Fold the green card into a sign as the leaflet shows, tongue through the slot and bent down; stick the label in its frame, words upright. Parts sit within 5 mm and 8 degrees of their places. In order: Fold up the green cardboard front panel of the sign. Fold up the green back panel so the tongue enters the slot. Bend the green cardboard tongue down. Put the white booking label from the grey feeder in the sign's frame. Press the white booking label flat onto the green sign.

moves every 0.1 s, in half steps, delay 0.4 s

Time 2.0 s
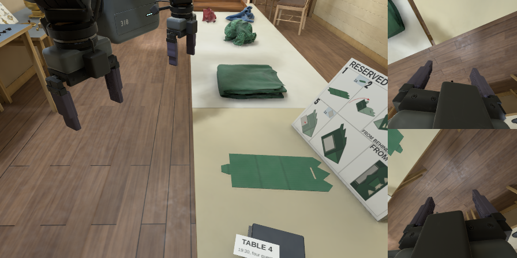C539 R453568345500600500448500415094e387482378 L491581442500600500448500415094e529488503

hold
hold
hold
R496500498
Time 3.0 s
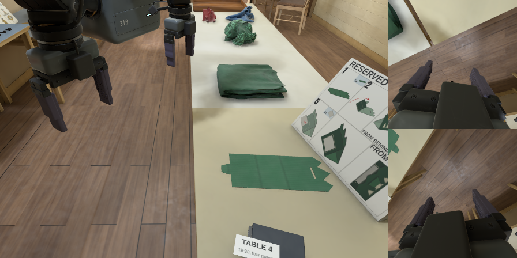C539 R450568344501600500445501416094e384483379 L491581442500600500447500415094e529488502

R475516490505510492500
R475522490505510492500
R476528492505510490500
R478532495507510488500
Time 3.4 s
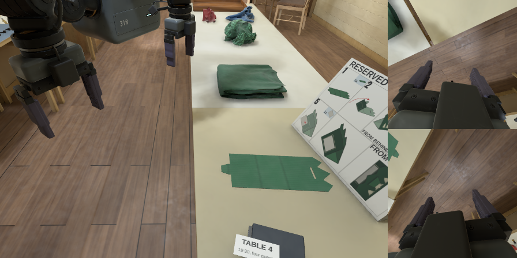C539 R445570342507600501440505420094e376488378 L491581442500600500447500415094e529488502

R483536499507510488500
R489542505507508488500e464552492
R495546510510506489500e466562488
R504550514510504489500e474566486
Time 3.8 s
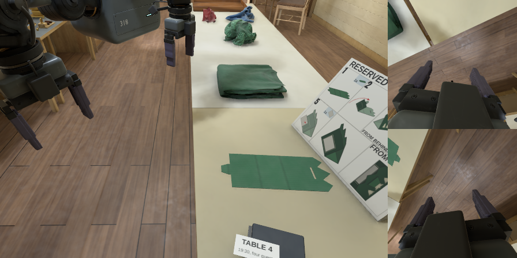C539 R440576340515599505435514426094e368496377 L491581442500600500447500415094e529488502

R515552519510504489500e480568484
R525552524511500488500e488570482
R536552529510496489500e499568479
R546550534510494489500e509568477
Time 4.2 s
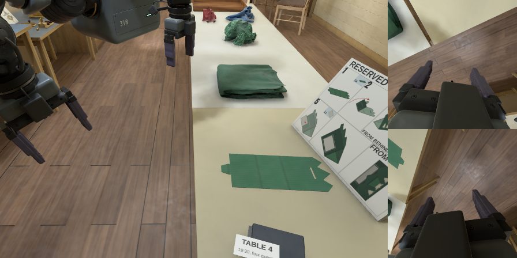C539 R439586342524597511433524430094e360509375 L491581442500600500447500415094e529489502

R554546539509492492500e519564474
R559540543507488493500e529562472
R564534547506486491500e532556472
R570528550503484493500
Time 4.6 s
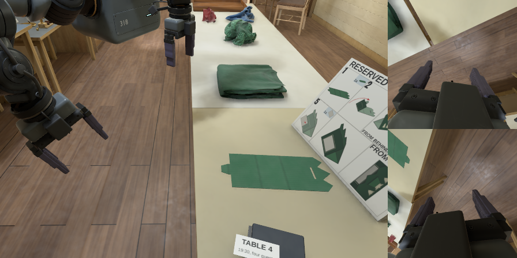C539 R447598349531593519437536431094e360524370 L491581442500600500447500415094e529489502

R570524550501482494500
R569518551500480496500e554532472
R568512549496480498500e559522474
R565506546492478498500e563508476
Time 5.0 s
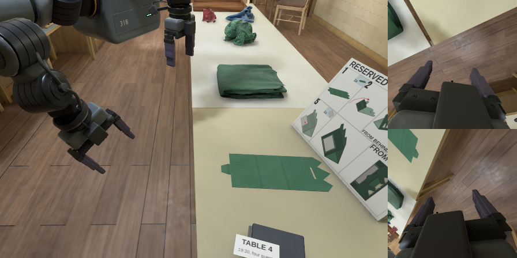C539 R461605359534590527446542427094e367536364 L491581442500600500447500415094e529488502

R559502543490478499500e564498478
R551498538488478500500e563490480
R547496532484478501500e562486486
R543494527482480502500e563478488
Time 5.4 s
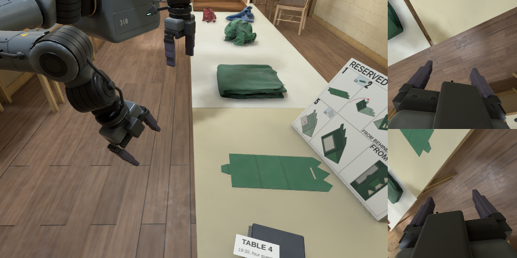C539 R476608370531590529460541418094e381541358 L491581442500600500447500415094e529488502

R537492521482482502500e557470489
R530490514481482503500e553462494
R524490508481484503500e549458499
R520488501481486503500e540462500
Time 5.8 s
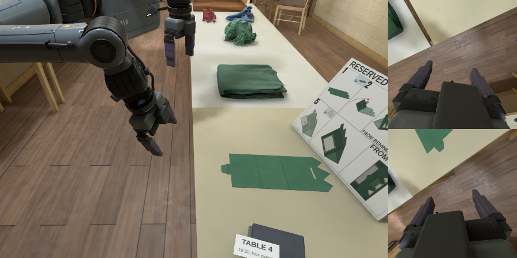C539 R486608377526594524473530409094e395538355 L491581442500600500447500415094e529488502

R517486496481488503500e541460504
R515486493481490503500e538458507
R512486490481490503500e530462506
R510486489482492502500e526468507
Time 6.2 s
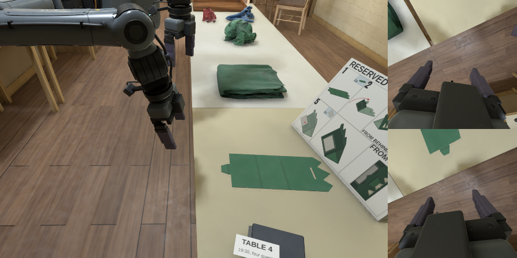C539 R492605379522597512485516402094e406530354 L491581442500600500447500415094e529488502

R507486488483494504500e520470506
R504486488485496503500e517468508
R504490488487496501500e512472507
R502492489491496501500e509480506
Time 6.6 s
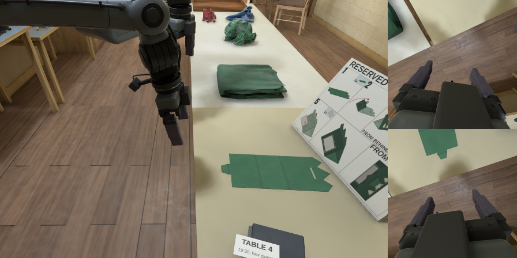C539 R495602377519598500492501400094e413521355 L491581442500600500447500415094e529488502

R502492492494498502500e508486505
R500494496496500500500e504494502
Re501496502
R500500500
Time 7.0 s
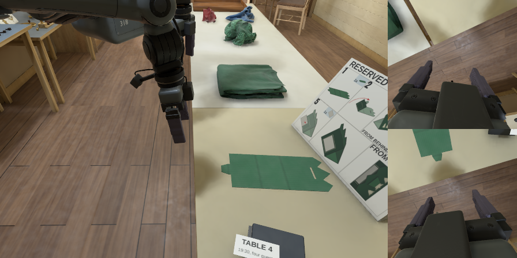C539 R496600374518598491495492400094e416516357 L491581442500600500447500415094e529488502

hold
hold
R503504501500500500486 L502502499500498500500
R511514502501500502500 L512516500500492500500
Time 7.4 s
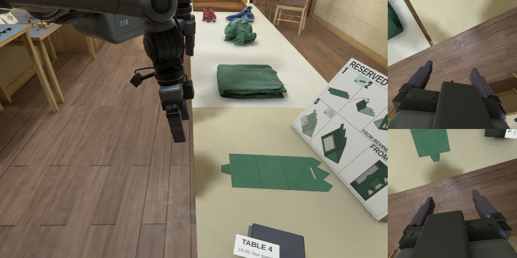C539 R496599374518598489495490401094e416514357 L491581442500600500447500415094e529488502

R523528506503500505500 L523532499497484499500
R540544510504500507500 L538552497496474500500
R554560513505500508500 L549568495494464502500
R559568514505500508500 L555576493493460500500
R562570515505500508500 L556578495493458500500
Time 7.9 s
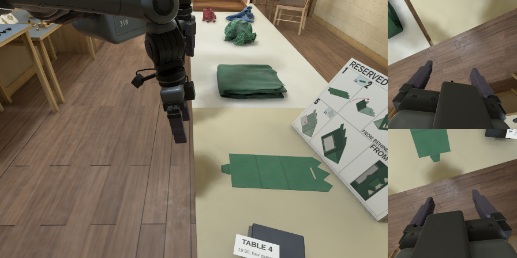C539 R497601374517598490495490401089e421515358 L493584442500600500451500413094e531491502

R561570513505498508500e585528528 L556580495494458502500
R562568515505498508500 L559580495493460500500
R559566514505500508500 L558578494493460500500
R555564515505500508500 L558578494493458500500
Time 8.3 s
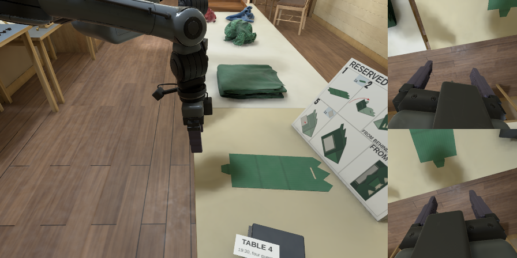C539 R509615377510599494496494400080e439521361 L504599440500600496476496403094e539502503

R543550511504500507500 L556576495493460500500
R530534506 L554572496494462499500
R516516502499500503500 L543558496496470500500
R504504500 L528540496496478500500
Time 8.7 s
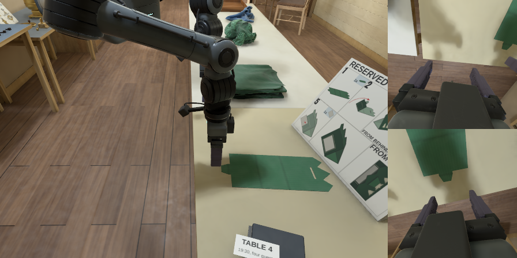C539 R522630380503600498497499400080e457530370 L516616439502600491508491401094e546515504

L515520497497488499500
L504506500
hold
R500500500
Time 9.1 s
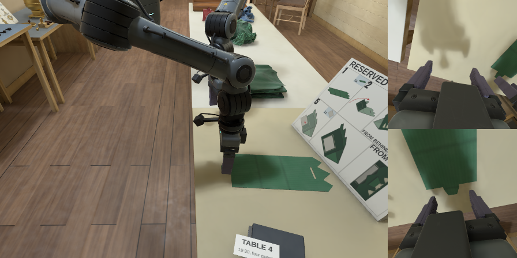C539 R528636381499600500497500400080e463533374 L527631438504599489533488406094e549525506

R500502500
R500514500
R500526500
R498536501
